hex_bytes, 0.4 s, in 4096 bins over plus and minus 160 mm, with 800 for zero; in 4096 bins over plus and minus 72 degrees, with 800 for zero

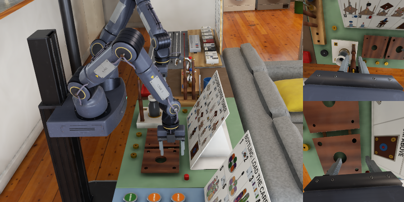R 25 873 1200, 0 100 0, 100 0 -8, 75. L 7 714 1513, -1 100 1, -10 0 -100, 27. Base. Camera 933, -3 46 89, 100 7 0

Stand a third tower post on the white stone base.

8008008008008008005247F480853D800800800C0E800800800
